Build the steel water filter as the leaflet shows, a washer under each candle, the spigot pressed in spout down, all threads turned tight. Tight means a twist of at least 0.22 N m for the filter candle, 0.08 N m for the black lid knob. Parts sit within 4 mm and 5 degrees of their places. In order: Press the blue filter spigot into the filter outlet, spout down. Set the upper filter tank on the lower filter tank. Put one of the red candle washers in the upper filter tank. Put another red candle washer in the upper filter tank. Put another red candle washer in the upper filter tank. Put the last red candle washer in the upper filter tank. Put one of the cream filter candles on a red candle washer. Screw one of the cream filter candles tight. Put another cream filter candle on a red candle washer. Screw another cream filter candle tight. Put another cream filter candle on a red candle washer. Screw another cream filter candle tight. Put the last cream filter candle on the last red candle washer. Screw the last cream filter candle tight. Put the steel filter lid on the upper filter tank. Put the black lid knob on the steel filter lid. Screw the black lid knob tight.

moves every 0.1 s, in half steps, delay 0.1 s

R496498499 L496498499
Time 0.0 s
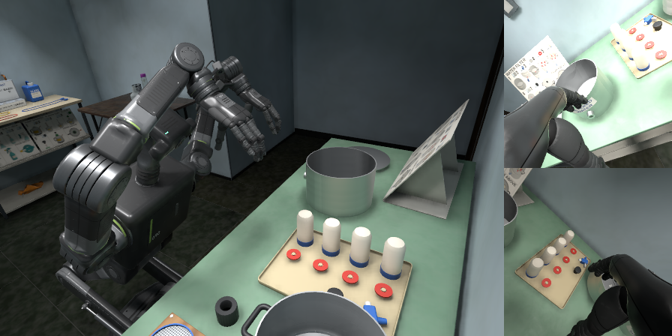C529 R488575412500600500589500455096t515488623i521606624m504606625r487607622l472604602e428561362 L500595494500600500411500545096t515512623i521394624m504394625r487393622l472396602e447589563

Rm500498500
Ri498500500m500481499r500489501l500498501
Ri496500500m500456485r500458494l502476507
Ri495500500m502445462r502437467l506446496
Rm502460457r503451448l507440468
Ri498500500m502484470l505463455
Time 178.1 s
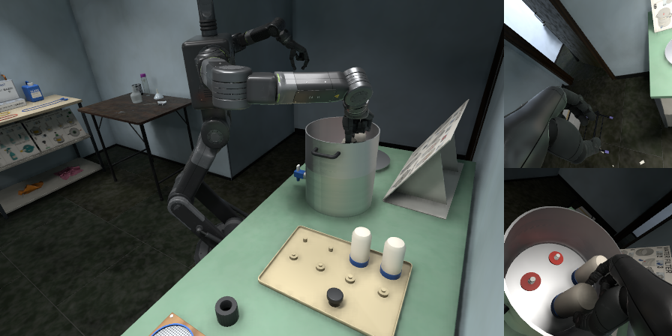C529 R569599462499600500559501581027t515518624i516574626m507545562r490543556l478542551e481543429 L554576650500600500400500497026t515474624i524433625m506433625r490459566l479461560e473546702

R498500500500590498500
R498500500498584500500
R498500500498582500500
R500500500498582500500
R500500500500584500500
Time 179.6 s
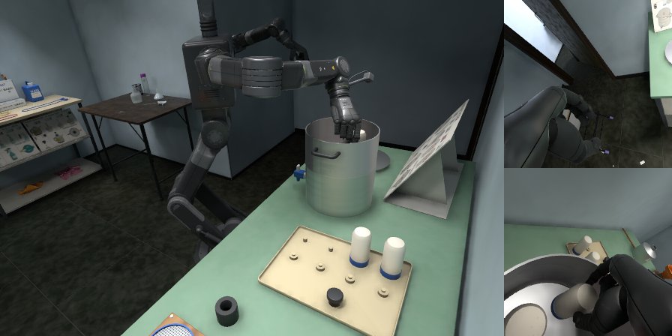C529 R568599462501600500490500400027t515517624i515574626m507545562r490543556l478542551e511539442 L554576650500600500400500497026t515474624i524433625m506433625r490459566l479461560e473547702

R500500502500604502500t501508499i501492499e557458549
R500500502500562502500t500501500i500499500
Rt500499500i500501500
Rt500498500i500501500
Rt500498500i500501500
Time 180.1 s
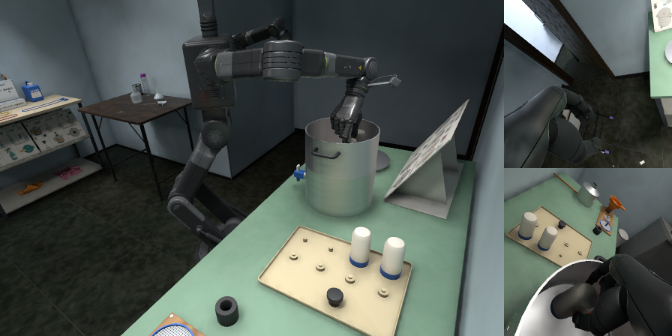C529 R568599462500600499437499422030t515516624i515576626m507545562r490543556l478542551e518534448 L554576650500600500400500497026t515474624i524433625m506433625r490459566l479461560e473546702

Rt500497500i500502500
R500498500t500494500i500507500m500499503r500498502l500499502
Rt500496500i500506500m500498507r500499504l501497503
Rm500498507r500497504l500498505
Rm500499507r500499505
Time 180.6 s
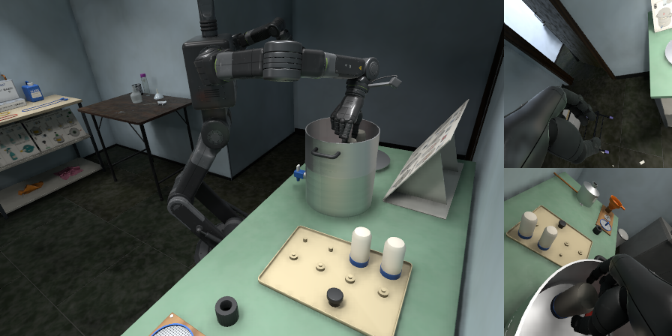C529 R568600462500600500437499422037t515511624i515583626m507544567r490542559l479539554e518534448 L554576650500600500400500497026t515474624i524433625m506433625r490459566l479461560e473546702

R498498498500484500500m500500505r500500504l500500502
R498498498500442500500r500500504l501500502e476488482
R498498498500402498500r500499503
R496498499500384500500m500500501r500500502l501500502
R496498497500382500500r500500502l500500502e425502450
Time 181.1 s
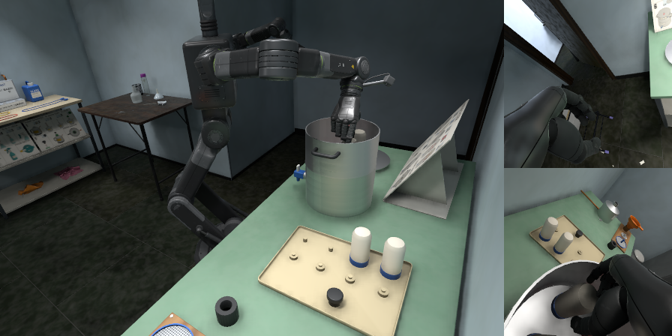C529 R568599462500600500478500402038t515511624i515583626m507543573r490540565l479539558e510532442 L555576650500600500400500497026t515474624i524433625m506433625r490459566l479461560e473546702

R498498498500382500500
R500500498500380500500
R500500500500380500500
R498498500502384500500
R498498498502390498500
